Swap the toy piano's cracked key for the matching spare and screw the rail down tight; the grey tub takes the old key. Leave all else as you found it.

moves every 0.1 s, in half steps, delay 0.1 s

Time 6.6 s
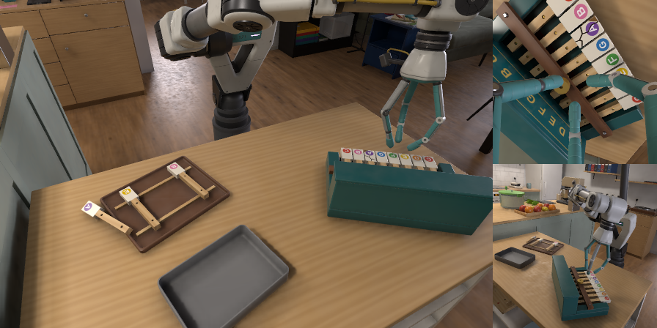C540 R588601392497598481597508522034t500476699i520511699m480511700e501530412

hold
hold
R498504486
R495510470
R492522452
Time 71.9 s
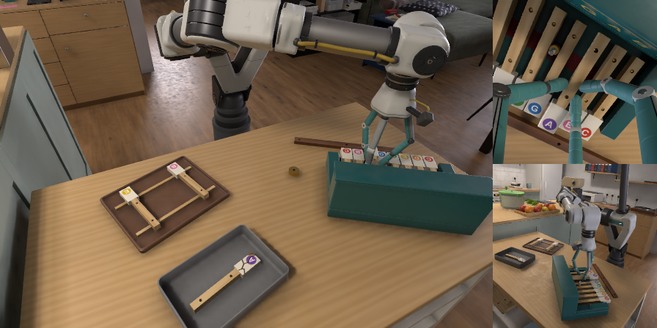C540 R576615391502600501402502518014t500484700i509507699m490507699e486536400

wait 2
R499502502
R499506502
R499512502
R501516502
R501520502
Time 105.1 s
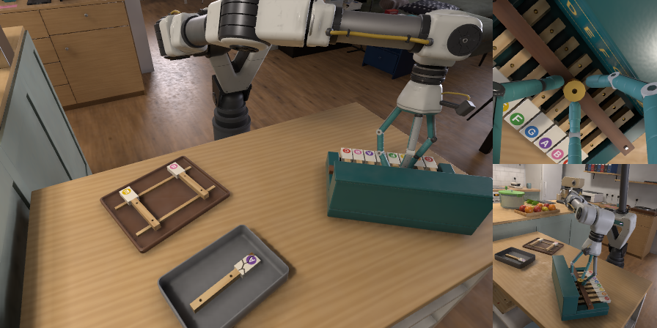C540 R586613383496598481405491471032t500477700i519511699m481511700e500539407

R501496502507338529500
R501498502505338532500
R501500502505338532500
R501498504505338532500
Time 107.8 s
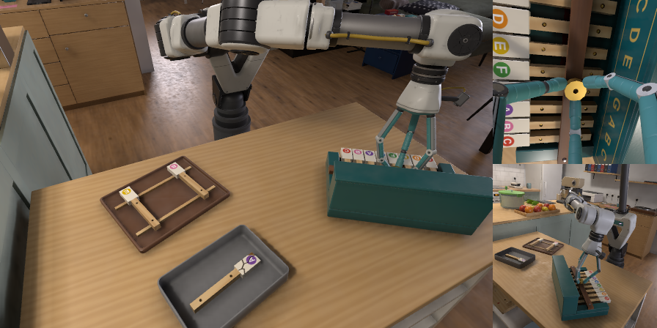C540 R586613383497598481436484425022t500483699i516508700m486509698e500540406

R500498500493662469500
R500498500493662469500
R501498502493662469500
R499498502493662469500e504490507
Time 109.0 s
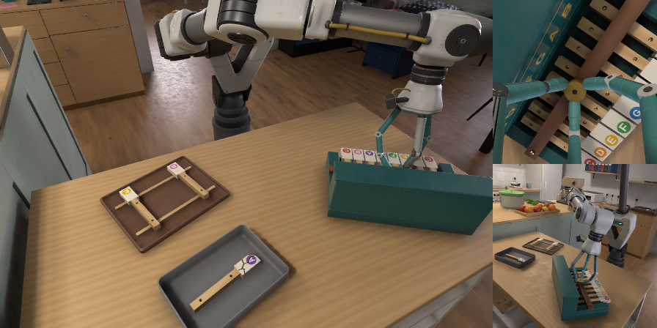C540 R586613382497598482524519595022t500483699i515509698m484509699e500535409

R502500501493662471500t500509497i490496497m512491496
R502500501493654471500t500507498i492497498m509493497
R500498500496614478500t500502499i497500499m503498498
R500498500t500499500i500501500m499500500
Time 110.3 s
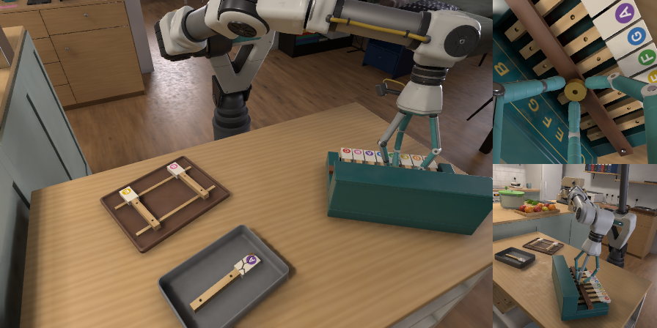C540 R586613382497598482595509531029t500479699i518511698m481510699e501532411

R501496502505350530500m499501500e505516496
R501498504505342530500t500498500i501500501
R501498504505340530500
R499498504505338530500
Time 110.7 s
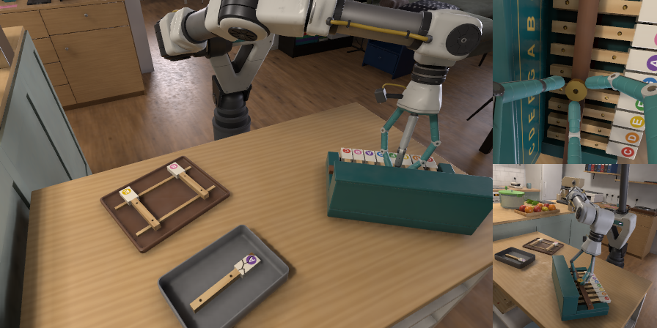C540 R586613382496598481546518587031t500478699i518511699m481511699e500533410

R501500502505338532500i501500500
R501498504505338532500
R501498502505338532500
R501498502505338530500
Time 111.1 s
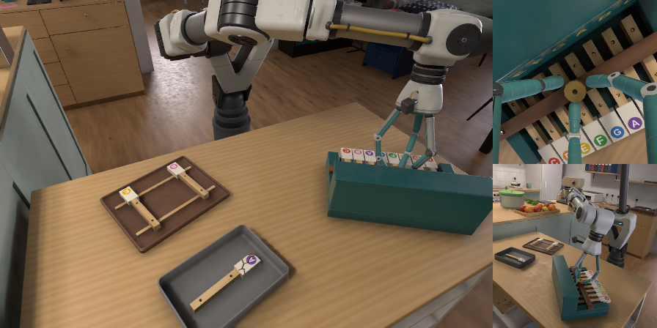C540 R586613382497598481460516590032t500477699i519511699m480511699e500536409

R499498502505338530500
R499498504505338532500
R501498504505338532500e506514498
R501498502505340532500
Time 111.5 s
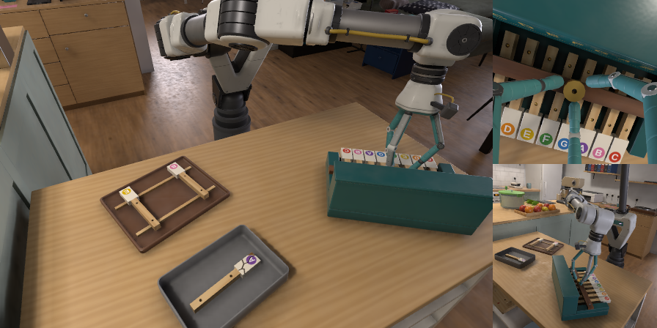C540 R586613383497598481403502526032t500477699i520511699m480511699e499538407

R501498502505340530500
R501498502505338530500
R501498502505338532500
R499498502505338532500
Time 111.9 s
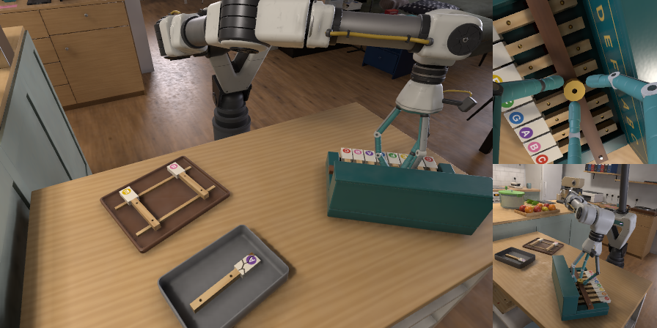C540 R586613382497598481419486442032t500477699i520511699m480511699e499539407

R501498504505338532500
R501498502507338531500
R501498502505338532500
R501500502505338532500e502510499
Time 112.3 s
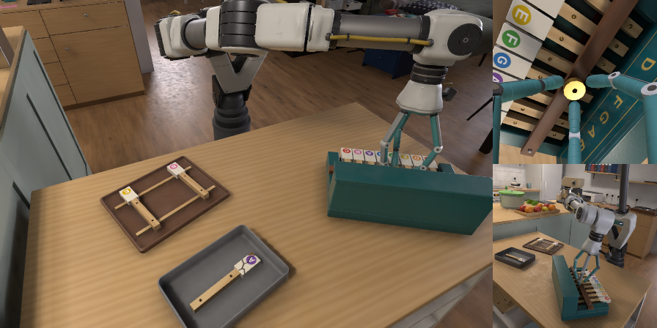C540 R586613382497598481496481402032t500477699i520511699m480511699e499541406

R501502504505346530500t500502500i498499500m502499500
R501500504504388522500t500504500i496498500m504498500
hold
R501498502502472506500t500504500i496498500m504498500
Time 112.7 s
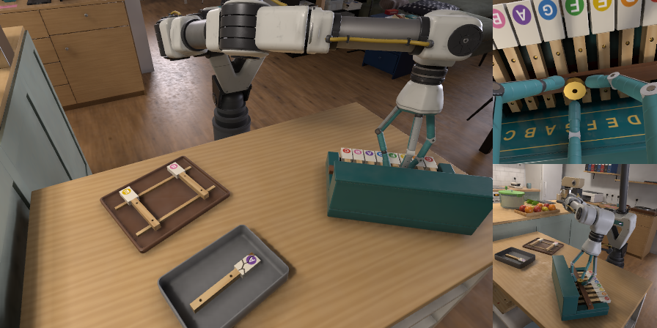C540 R586613382497598481571489431028t500479699i518511699m482510699e500542406

Rt500501500i498498499
Rt500505498i493495497m507496497
Rt500509497i488492495m512493495
Rt500509497i487492495m512493495
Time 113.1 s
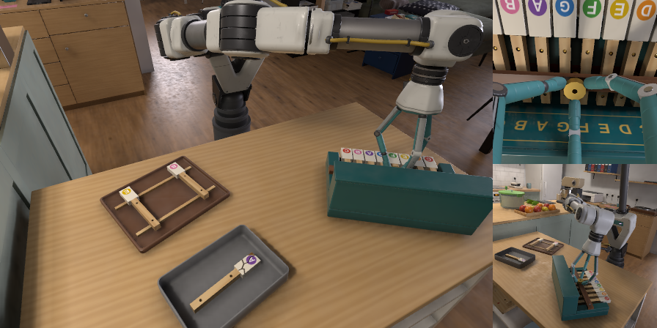C540 R586613382497598482580491440024t500481699i516510699m484509699e500542406

Ri488492496
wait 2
R499498504497548490500i489492496
R499498504496598480500
R499498504494636475500
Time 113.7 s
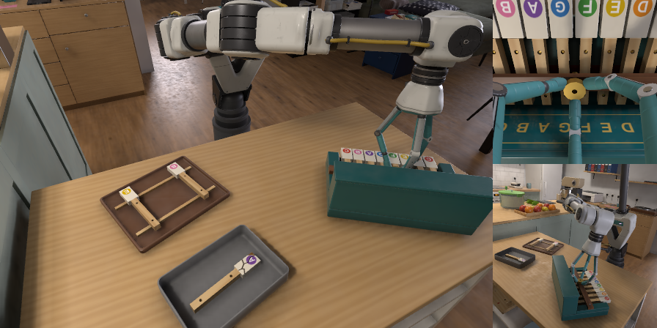C540 R586613382497598481572489431022t500482698i515509699m486509699e500542406

R501498504493652471500
R501498504493658471500
R501498504495662468500e507494504
R501498502495662468500i487493495m509491496
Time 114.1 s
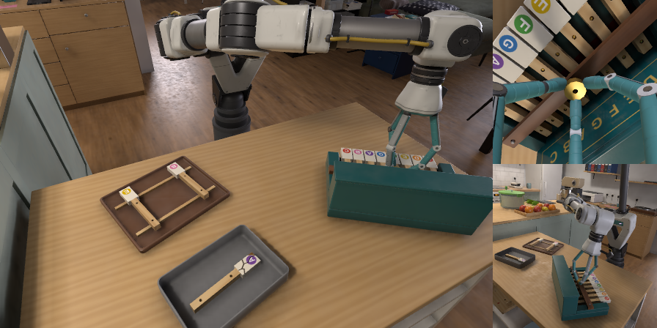C540 R586613383496598481498481402022t500483698i516509699m486509698e500542406

R501496502493662469500
R502498501493662469500
R502498501493662469500t500505499i491496497m504494499
R502498501493662469500t500506498i490495496m505493498
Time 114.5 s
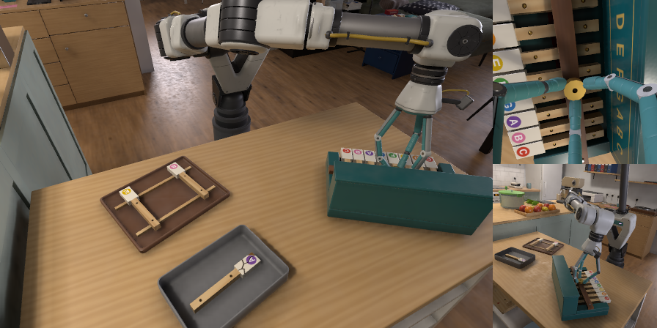C540 R586613383497598481420486441022t500482698i515509699m486509698e500540407

R501498502493662469500t500508498i489493496m507492498
R501498502493662469500t500509497i488492495m510492496e504490507
R501498502493662469500i489492496
R501498502493662469500m509492497
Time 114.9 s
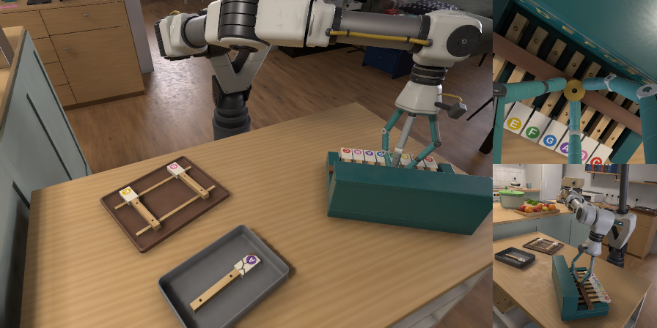C540 R586613383497598481403501525022t500482698i515509699m486508698e500538407

R502498499493662469500
R500498500495662468500
R500498500493662469500
R500498500493662469500i489494496m508490497
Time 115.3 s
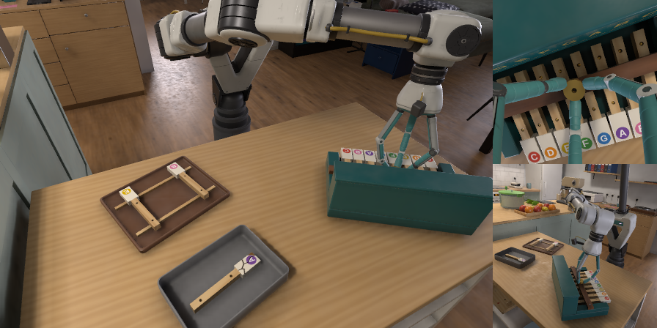C540 R586613383497598482459516590022t500482698i515509699m486509698e500536408

R500498500493662471500e505490511
R500498500495662470500
R500500500495662470500
R500500500493662469500
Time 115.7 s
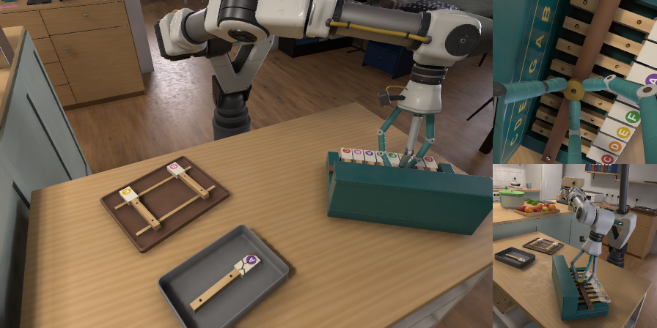C540 R586613383497598482545518587021t500482698i513509698m485509699e500534410

R500500500493654471500t500506499i493495498m508492497
R500500500496614478500t500502499i498498499m503497499
Rt500499500i501500500m500501500
Rt500499500i501501500m499501500
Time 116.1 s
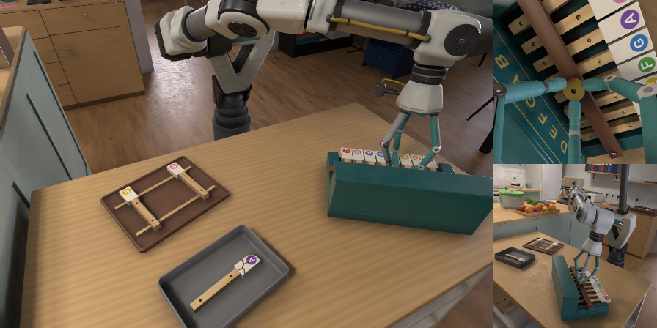C540 R587613383497598482594509532023t500481698i514509698m484509699e501532411

R498498501t500498500i501501500m498500500
hold
R499498502499494502500
R501496502501452510500t500501500
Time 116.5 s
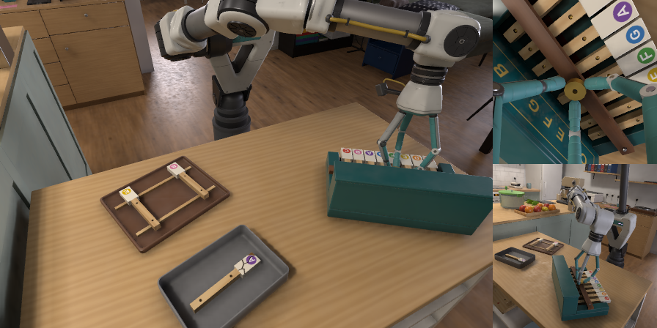C540 R586613383497598482597508525027t500479698i516511698m482510699e500532411

R501494502503404518500
R501496502504366526500i499499500
R499496502504350528500
R499498502505342530500i499498500e502516493
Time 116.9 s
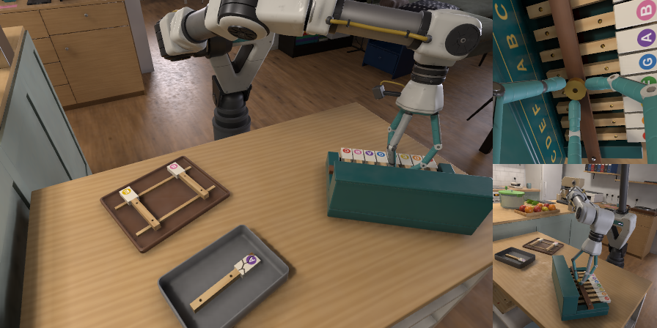C540 R586613382497598481572515568027t500480698i516512698m482510699e500533410

R501498504505340530500
R501498502505338532500
R501498502505338532500
R501498502505338532500
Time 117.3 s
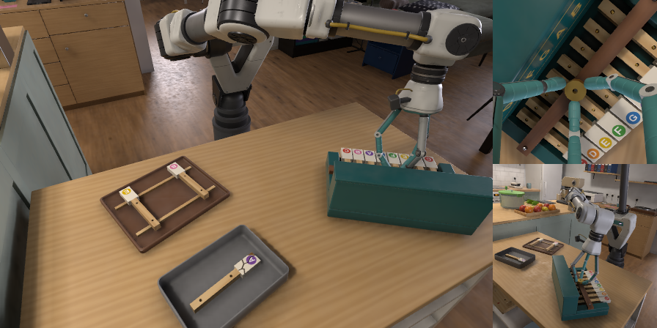C540 R586613382497598481492518598026t500480698i516511699m482510699e500535409

R501498504505338530500
R501498502505338530500
R499498504505338530500
R499498502505338532500
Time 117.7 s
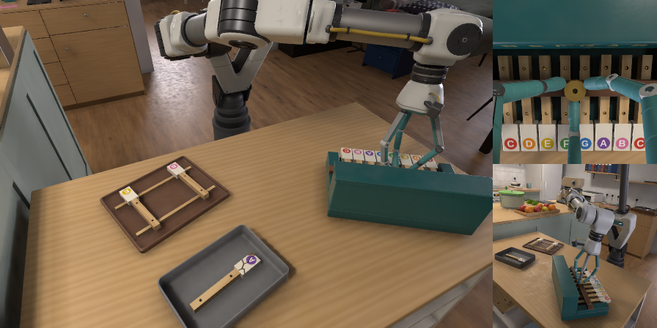C540 R586613382497598481417508555026t500480698i516510699m482510699e500537408

R501498502505340532500m501500499e504514499
R501498502505340532500
R501498504505338532500
R501498504505338530500
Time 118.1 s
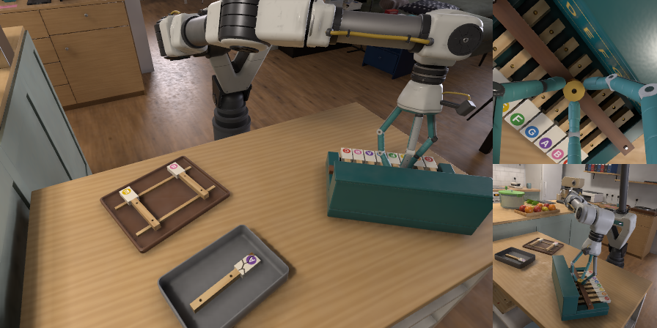C540 R586613382496598481405491472026t500480698i516510699m482510699e500539407

R501498502507338529500t500499500i502501500m499501500
R499498502507338531500
R499498502505338532500
R501498502505338532500t500499501m499501501
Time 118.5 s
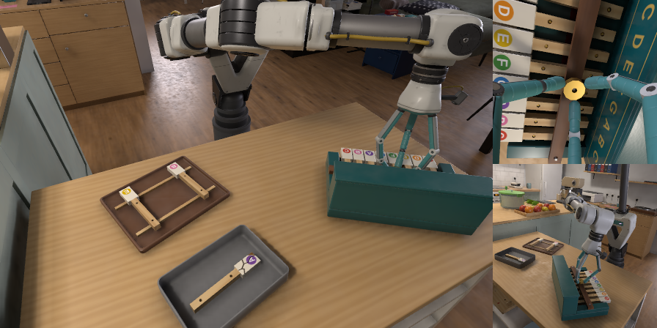C540 R586613382497598482464482409029t500479698i517511699m481510699e499540406

R501498504505338530500i501500501
R501500502505338530500e506508498
R501502502505346530500t500502500i499499501m502499500
R501502502504388522500t500504500i496497500m504498500
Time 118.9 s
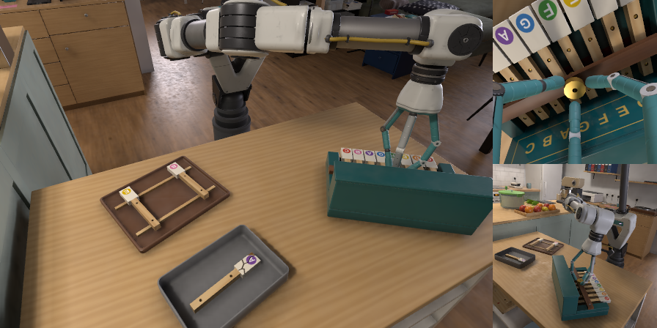C540 R586613382497598481550485415031t500478699i518511700m480511700e499542406

R501500504502434514500t500504500m504498500
R501498504502472506500t500501499i498498499m502499499
Rt500504498i494496497m506497497
Rt500506498i491494497m509495497
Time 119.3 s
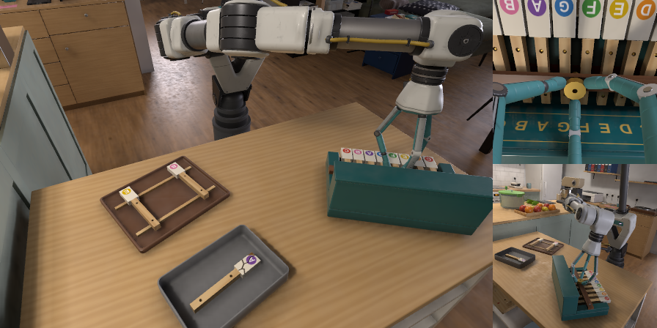C540 R586613382497598481579491440025t500481699i516510699m484509699e500542406

Rm508496498
Rt500506499i492494497
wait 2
R499498502497548490500m508497497
R499498502497598482500
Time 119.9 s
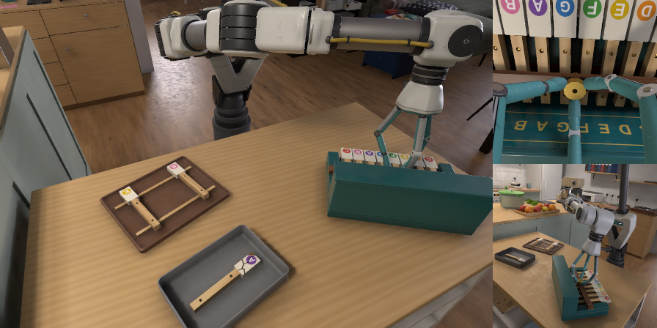C540 R586613382497598482579491439023t500482699i515509699m484509699e500542406

R501498502494636475500
R501498504493652471500
R501498504493656471500i490495497m505495498
R501498504493660469500
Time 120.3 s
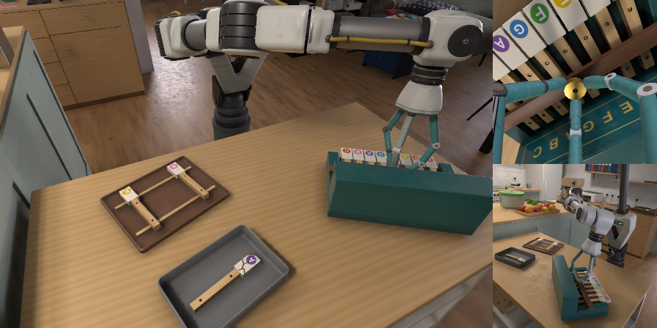C540 R586613383497598481520482404023t500482699i516509699m486510698e500542406

R502498501493660469500t500507498i488494496m508494498
R501498502493660469500t500506498i490495496m506495498e504492505
R501498502493660469500i490495496m507495498
R501498502493660469500t500507498i488494496m508495498
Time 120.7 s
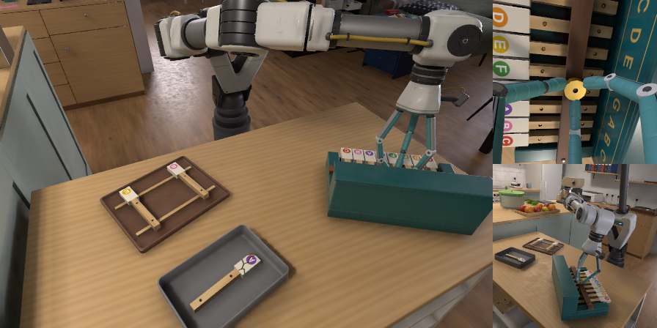C540 R586613383497598481437483424022t500482699i516509699m485509698e500541406

R501498502495660468500t500509497i487493495m510494497
R500498500495660468500i486493495
R500498500495662470500
R500498500493662471500t500508498i487494496m508495498
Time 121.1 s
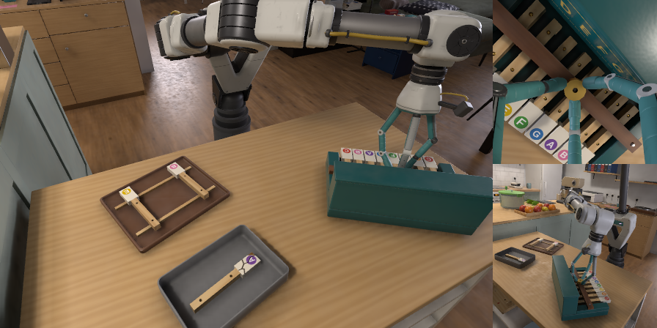C540 R586613383497598482400497500022t500482698i515509699m485508698e499539407

R500498500493662471500t500509497i486493495m510495497e509490510
R500498500493660469500
R500498500493660469500
R498498501493660469500
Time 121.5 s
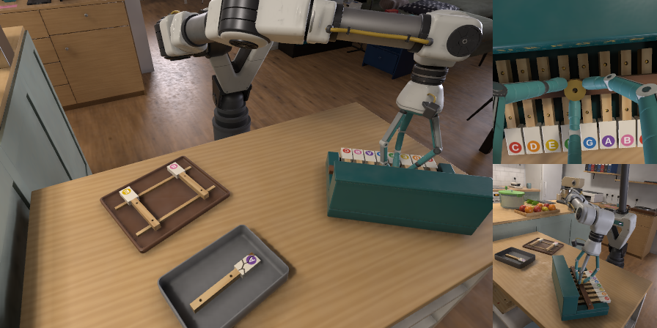C540 R586613383497598482437512577022t500482698i515509699m485508698e500537408

R499498502493662471500
R499500502494654473500t500506498i490495496m508495497
R501502502496612480500t500500501i497499499m503497499
R500502500498566488500t500495502i500502501m499499500
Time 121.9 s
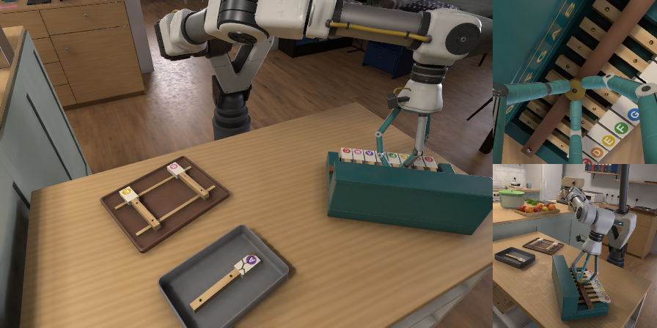C540 R586613383497598481518519596019t500487696i515507699m485510699e500535409

Rt500494502i501502501
R500504500499510498500t500493501i501502500m498500500
Ri500502499
Rm498501499
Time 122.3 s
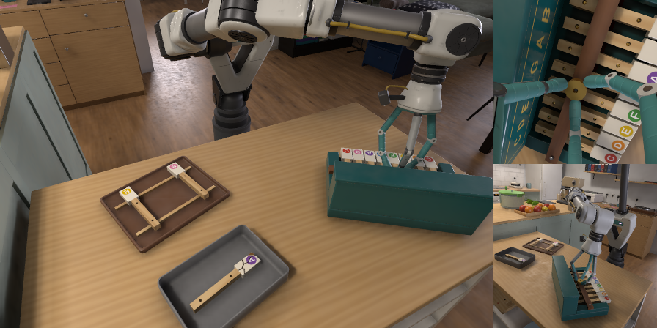C540 R586613382497598481537519591026t500481698i518509700m483510699e500534409

R499496504
R499496504501492502500t500501500m499500500
R501494504502460508500
R501494504503420516500t500500501i502501500
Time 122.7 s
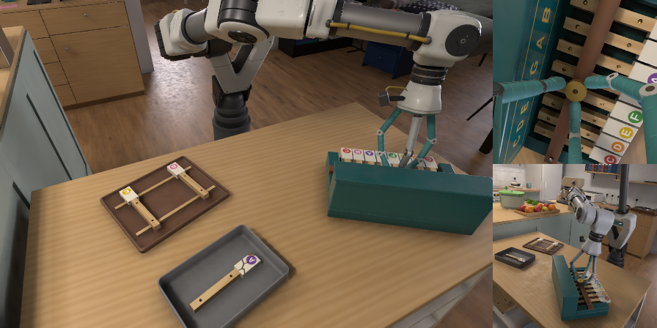C540 R586613382497598481535519592028t500480698i517510699m482511698e500534409

R501494504504390522500t500498501m499500500
R499496502503376524500t500497501m499501501
R501498502505370524500
R501498502505368524500
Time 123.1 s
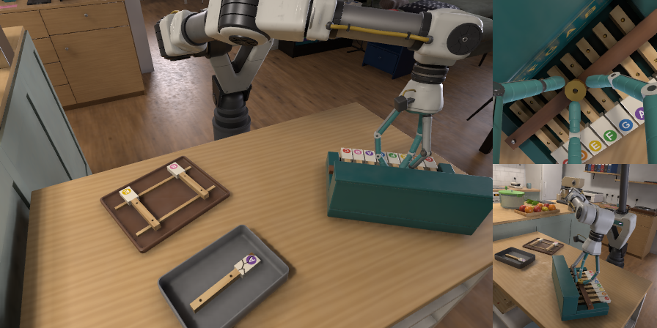C540 R586613382497598481478518596031t500478699i519511699m481511699e500536409

R501500502511366522500e502518493
R500500500516368518500
R499504498521378515500
R499506496521394508500
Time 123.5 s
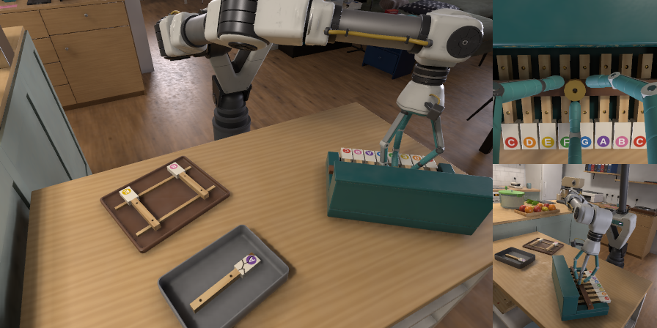C540 R586613383498599485419507558032t500478699i519511699m481511700e500538407

R499504498516426506500
hold
hold
R501498504500494500500
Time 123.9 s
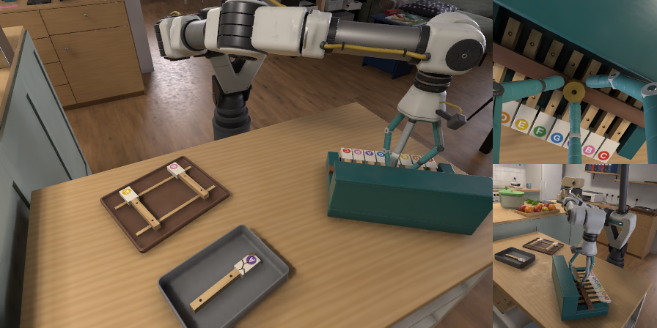C540 R586614382499600493403500523032t500478699i519511699m481511700e499542405

hold
hold
hold
R501500502t500502500i498499500m503498500
Rt500504500i496498500m504497500
